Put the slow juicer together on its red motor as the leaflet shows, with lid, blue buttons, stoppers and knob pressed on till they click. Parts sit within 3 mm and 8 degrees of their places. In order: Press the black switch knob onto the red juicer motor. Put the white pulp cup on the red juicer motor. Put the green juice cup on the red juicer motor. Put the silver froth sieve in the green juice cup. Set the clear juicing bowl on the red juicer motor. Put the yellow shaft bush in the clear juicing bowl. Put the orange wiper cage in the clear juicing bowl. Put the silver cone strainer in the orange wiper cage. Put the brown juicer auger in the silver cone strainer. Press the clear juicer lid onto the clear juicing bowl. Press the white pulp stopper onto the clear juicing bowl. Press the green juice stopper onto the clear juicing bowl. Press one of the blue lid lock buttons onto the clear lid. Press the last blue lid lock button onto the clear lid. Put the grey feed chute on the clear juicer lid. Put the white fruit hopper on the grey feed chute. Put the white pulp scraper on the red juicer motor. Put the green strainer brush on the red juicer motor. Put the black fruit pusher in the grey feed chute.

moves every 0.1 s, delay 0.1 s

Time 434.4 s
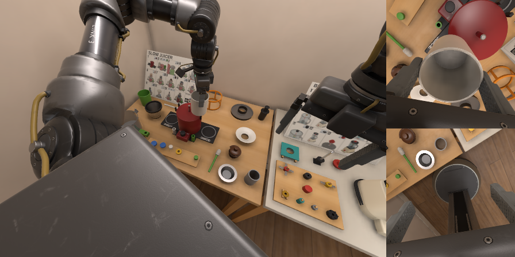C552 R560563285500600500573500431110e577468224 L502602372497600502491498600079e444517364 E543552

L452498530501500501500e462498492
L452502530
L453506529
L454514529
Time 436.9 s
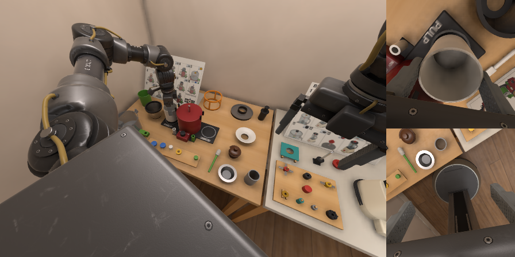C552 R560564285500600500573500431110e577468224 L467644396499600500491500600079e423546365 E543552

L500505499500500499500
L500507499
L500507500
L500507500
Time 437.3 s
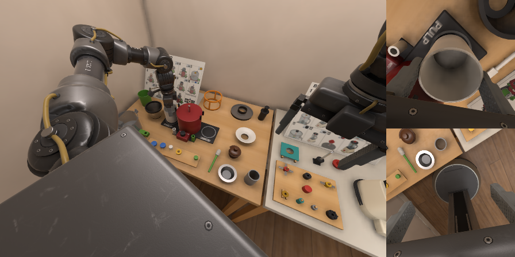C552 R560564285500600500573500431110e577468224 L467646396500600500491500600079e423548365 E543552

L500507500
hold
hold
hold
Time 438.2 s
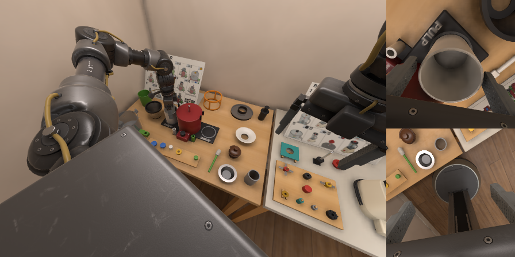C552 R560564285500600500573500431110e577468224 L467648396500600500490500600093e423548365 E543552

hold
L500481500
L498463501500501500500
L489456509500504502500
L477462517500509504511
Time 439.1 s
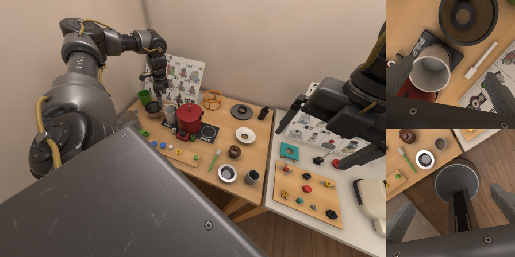C552 R560564285500600500573500431110e577468224 L452632408493600501511500599104e421543364 E543552

L454508538502518507500
L454508539503518507500
L455508539504518507500
L457508538504518507500e513516506
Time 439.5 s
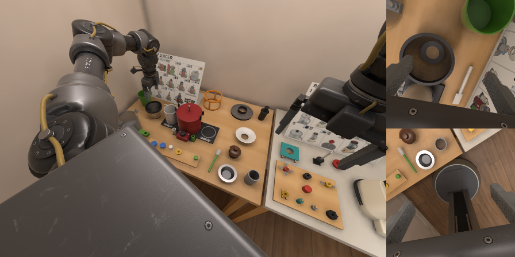C552 R560564285500600500573500431110e577468224 L434636424485599505536500593104e426546367 E543552

L463507533504515506500e513520504
L469506526503512505500e514520504
L478504519502509504500e514515505
Re500500500 L487502512502506503500e510512502
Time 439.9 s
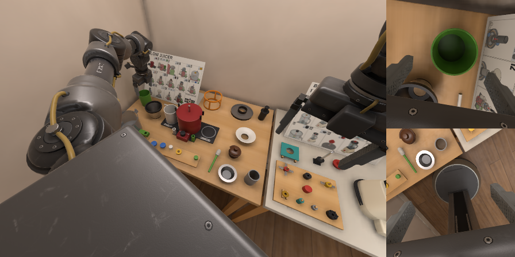C552 R560564285500600500573500431110e577468223 L420638435480597513554500584104e433553368 E543552

L494500506e505507502
hold
hold
hold
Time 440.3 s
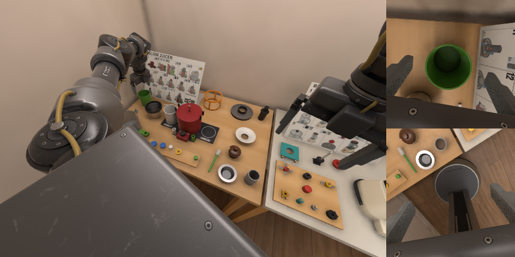C552 R560564285500600500573500431110e577468224 L417639438479597515557500582104e434555369 E543552

hold
L500509499
L500519499
L500523499
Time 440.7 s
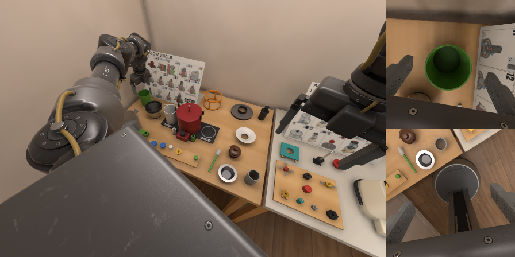C552 R560564285500600500573500431110e577468224 L417641438478597515556500583104e434557369 E543552

L500521500
L500517500
L500514500500500500471
L500509499
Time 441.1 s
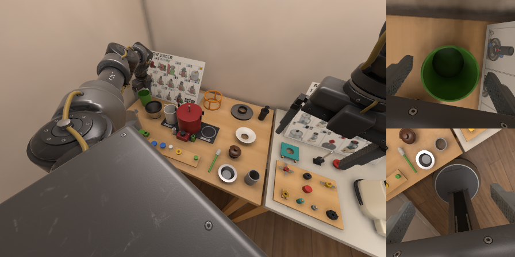C552 R560564285500600500573500431110e577468224 L417649438478597515556500583104e437563369 E543552

L501504500
hold
hold
hold
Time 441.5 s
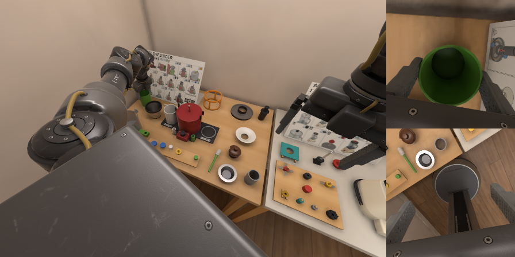C552 R560564285500600500573500431110e577468224 L417651438478597514556500583079e438564369 E543552

L502482500
L506463499
L516451494500500499500
L526451489
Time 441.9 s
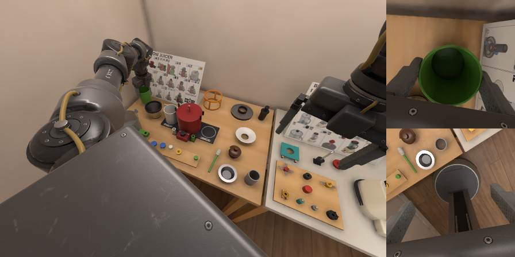C552 R560564285500600500573500431110e577468224 L420639437479597515556500583079e432554368 E543552

L535455485
L541461482
L544467480499500499500e496477497
L546471478e502475498
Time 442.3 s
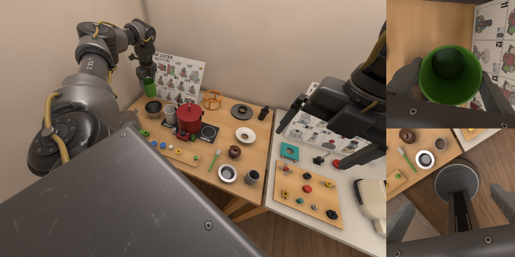C552 R560564285500600500573500431110e577468224 L436623430480597515557499582079e427543366 E543552

L547473475499501499500e507473499
L548475473e511473499
L548478470498500499500e514474499
L548480469e518473499
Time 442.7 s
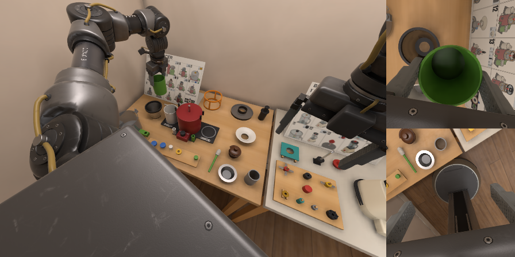C552 R560564285500600500573500431110e577468224 L455612420481597515557499582079e430532366 E543552

L547482469e520475499
L548484468499500499500e522477499
L549486467498500499500e527475498
L548488466498500499500e530474497
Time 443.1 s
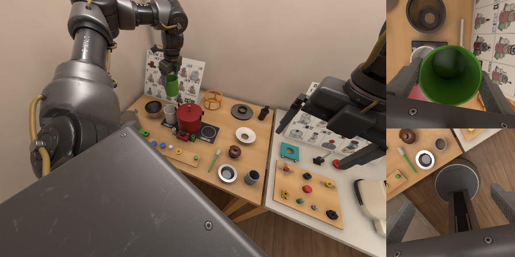C552 R560564285500600500573500431110e577468224 L474606407482597514557499582079e439522365 E543552

L548489466e531479497
L549491466499500499500e533482497
L550494466e536482495
L550496466498500498500e538485495
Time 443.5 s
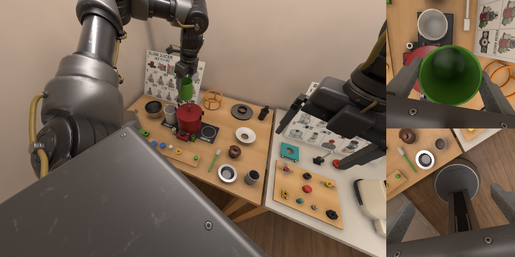C552 R560564285500600500573500431110e577468224 L494602394483598514558499582079e452514364 E543552

L550499466
L549503466
L546512466500500500500
L542521469
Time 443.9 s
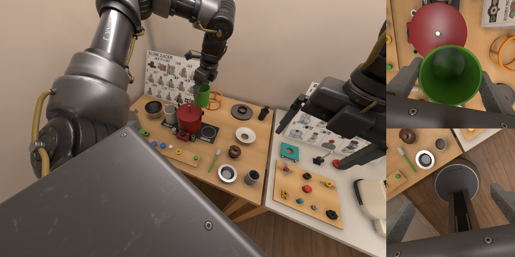C552 R560564285500600500573500431110e577468224 L514603380484598513557499582079e469513362 E543552

L532534474501500501500e540518499
L521546480501499502500e536524500
L509554488501499503500
L501556494501500502500
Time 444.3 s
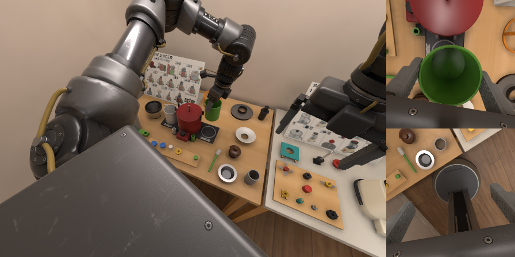C552 R560564285500600500573500431110e577468224 L523621372481597514557500582079e484522362 E543552

L496552498501500502500
L495546500
L496535500
L498524500
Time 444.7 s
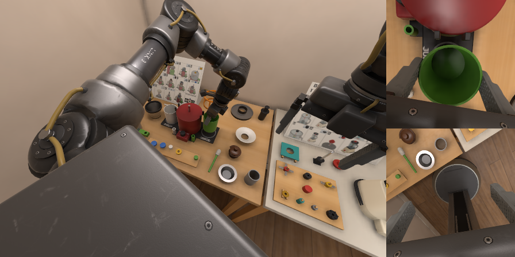C552 R560564285500600500573500431110e577468224 L522640371479597515557500582079e488536364 E543552

L499512500
L500504500
hold
hold
L500504500
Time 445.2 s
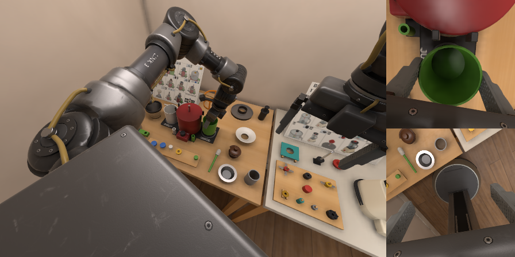C552 R560564285500600500573500431110e577468224 L522643371479597515557500582079e489538364 E543552

L500508500
L499511500
L500510500
L500506500
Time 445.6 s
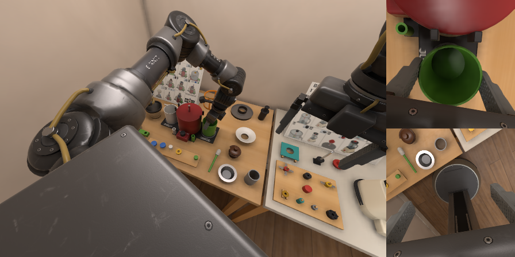C552 R560564285500600500573500431110e577468224 L521647371479597515557500582079e489541364 E543552

hold
hold
L500500500500500500514
hold
hold
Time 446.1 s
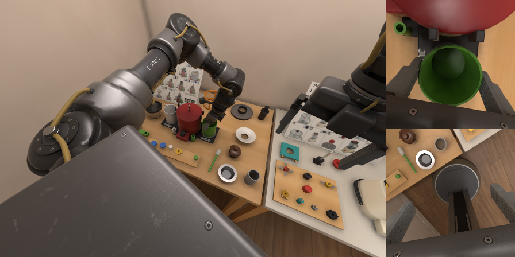C552 R560564285500600500573500431110e577468224 L522647371479597515557500582081e489542365 E543552

hold
hold
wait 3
R500487500 L499481499
R500475500 L500464496
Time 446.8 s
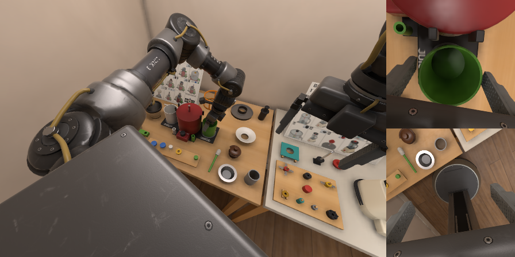C552 R560563285500600500573500431110e577467223 L522647371479597515557500582093e489540365 E543552

R499473499 L506462481499500498500
R499481498 L510475463497500497513
R500490499 L515488451496500495500
L517498446496500495500e513499495
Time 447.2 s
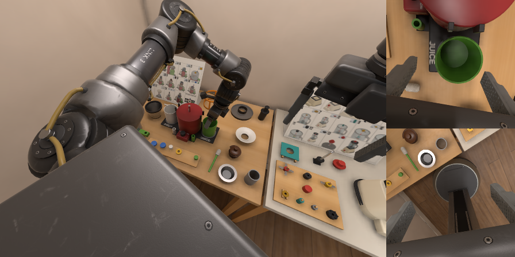C552 R560554285500600500573500431110e575465220 L525634362482598513557500582094e488533364 E543552

R501500501 L518507444496500495500e520504493
R500500500 L518512443496500495500e524510492
L516518445496500495500e525518492
L516523446496500495500e526523491
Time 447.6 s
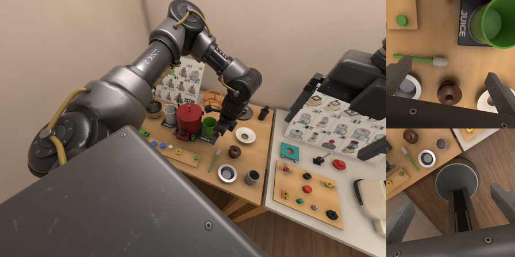C552 R560554285500600500573500431110e575465219 L531637339490599508557499582106e497537360 E543552

L515529449496500495500e527527490
L514530453496500495500e526530488
L513528459496500496500e522528489
L510525464497500496500e520526488
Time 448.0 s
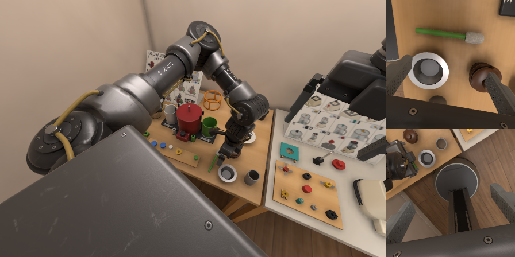C552 R560554285500600500573500431110e575465219 L537649318496600503557500582106e508549355 E543552

L508517474498500497500
L505511483
L503505492499500499500
hold
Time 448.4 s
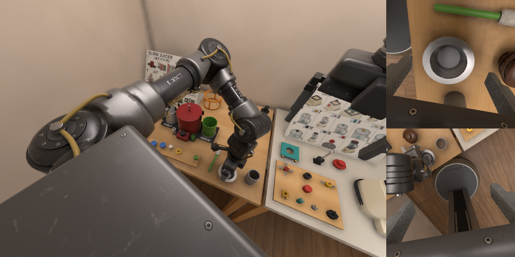C552 R560553285500600500573500431110e575465219 L541655309499600500557500582106e513554352 E543552

hold
hold
hold
L500510500
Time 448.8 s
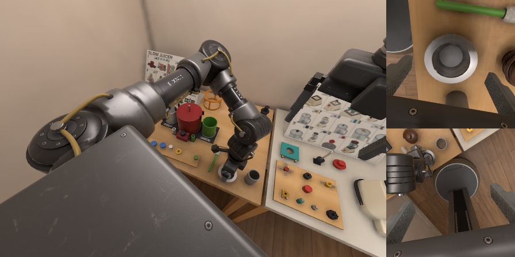C552 R560553285500600500573500431110e575465219 L541655309500600500557500582106e513554352 E543552

L500521500
L500524500
L500518501500500500477
L500511501
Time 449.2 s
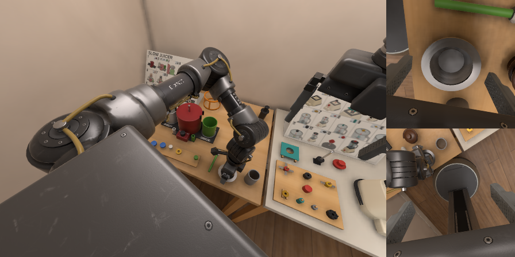C552 R560553285500600500573500431110e575465219 L541663309500600500557501582106e513561352 E543552

hold
L500502499
L500500500
hold
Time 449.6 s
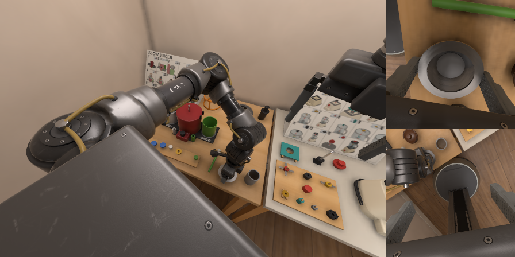C552 R560553285500600500573500431110e575465219 L540665309500600500557500582086e513562352 E543552

hold
L500500500
L500497501
L498484505
L496469512
L493462525e480464516
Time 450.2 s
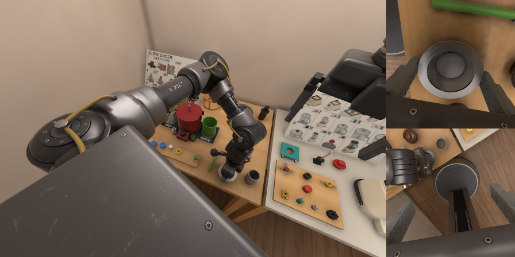C552 R560553285500600500573500431110e574465219 L540661310500600500557500582086e510557354 E543552

L490462535e470461520
L488465541500500500500
L487466542
L487468543
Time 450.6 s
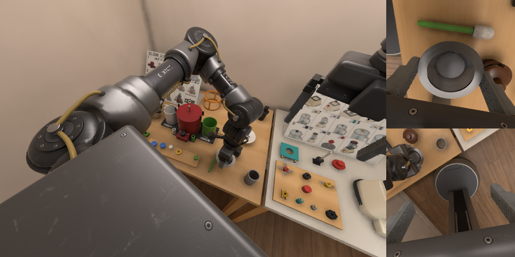C552 R560554285500600500573500431110e575465219 L536646325500600500557500582086e497543362 E543552

L487471545
L486477548
L485484551
L485491552e467491507
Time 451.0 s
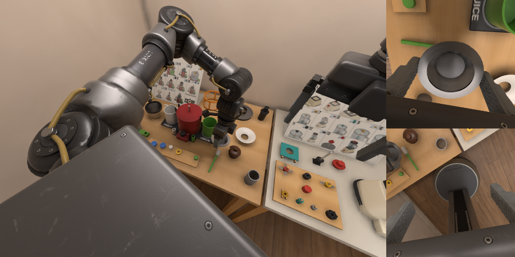C552 R560554285500600500573500431110e575465220 L530635344500600500557500582086e480536367 E543552

L485496552e472494505
L486498548
L488500541
L492504529
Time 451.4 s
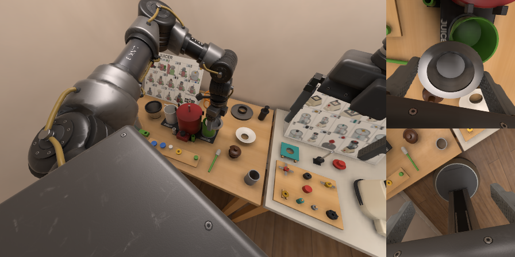C552 R560554285500600500573500431110e575465219 L524633364500600499557501582086e470535369 E543552

L495508517
L498507507
hold
hold
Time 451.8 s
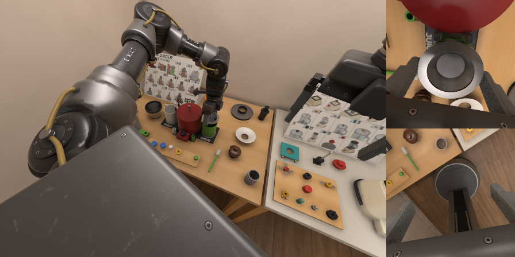C552 R560554285500600500573500431110e575465219 L522636371500600500557500582086e469536369 E543552

hold
hold
L500504500
L500508501
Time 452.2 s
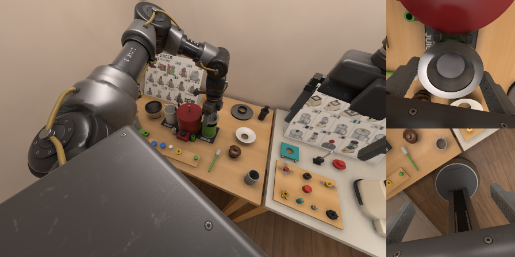C552 R560554285500600500573500431110e575465219 L523636371500600500557500582086e469537369 E543552

L500512500
L500512500
L500514500
L500515500
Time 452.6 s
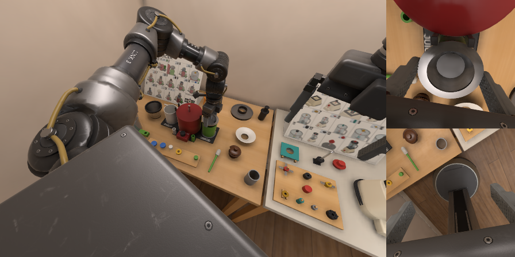C552 R560554285500600500573500431110e575465219 L522640371500600500557500582086e470540369 E543552

L500511499
hold
hold
L500500500
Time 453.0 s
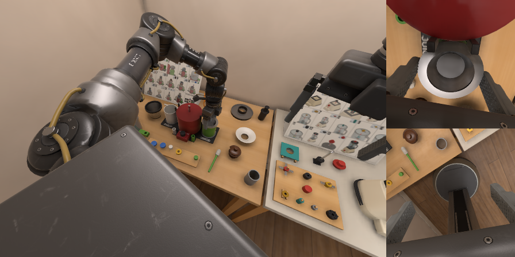C552 R560554285500600500573500431110e575465219 L523644371500600500557500582086e471542370 E543552

hold
L500500500500500500515
hold
hold
hold
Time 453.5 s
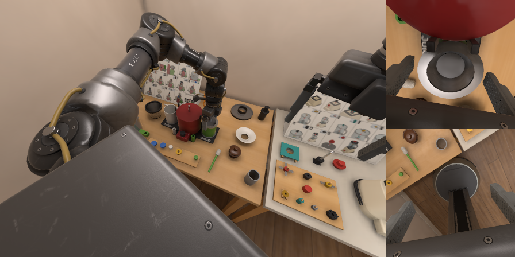C552 R560554285500600500573500431110e575465219 L523644371500600500557500582101e471542370 E543552

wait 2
L497483502
L492466505e485476499
L480460513e474473499
L468465519e465477499
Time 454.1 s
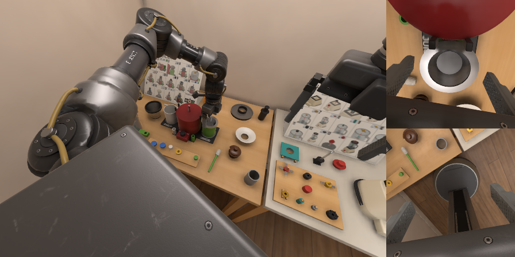C552 R560554285500600500573500431110e575465219 L520635372500600500557500582101e465535369 E543552

L460472525e459485499
L458478527e460488497
L456482529
L456484529
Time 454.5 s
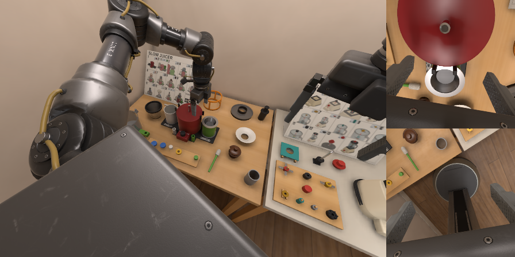C552 R560554285500600500573500431110e575465219 L505624382500600500557500582101e448529368 E543552

L454489529
L453495529
L454501530
L454505530
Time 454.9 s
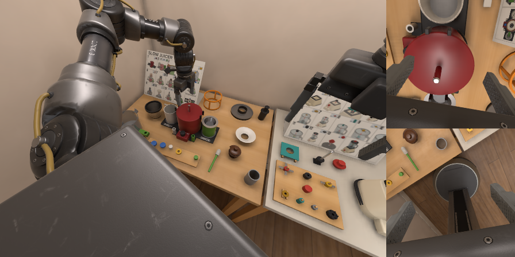C552 R560553285500600500573500431110e575465219 L486620395500600499557500582101e434531367 E543552

L455510529
L457512528
L462511524
L469509520501500500500
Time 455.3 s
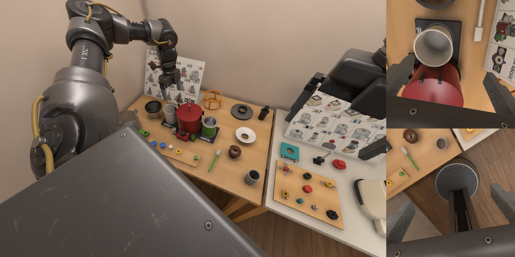C552 R560553285500600500573500431110e575465219 L467624406500600499557501582101e427535365 E543552

L478507515
L485505510
L493502504
L498500501
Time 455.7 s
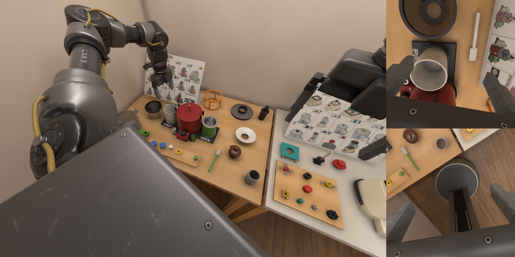C552 R560553285500600500573500431110e575465219 L459627412500600500557500582101e425537365 E543552

hold
hold
B496500501
L500500500 B484500505
B468500511
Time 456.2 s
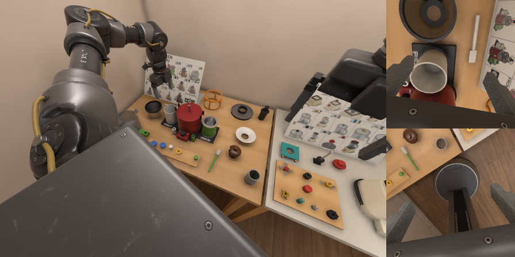C552 R559554285500600500573500431110e573465218 L458627412500600500557500582101e423537363 E543552

B455499516
B448499519
B448499518
B457499514
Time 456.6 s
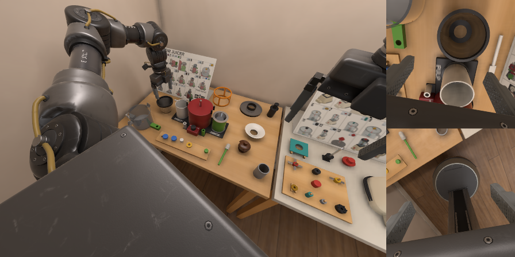C552 R560553285500600500573500431110e574465218 L459627412500600500557500582101e423537363 E543552

B471500510
B487500505
B498500512
B501500528
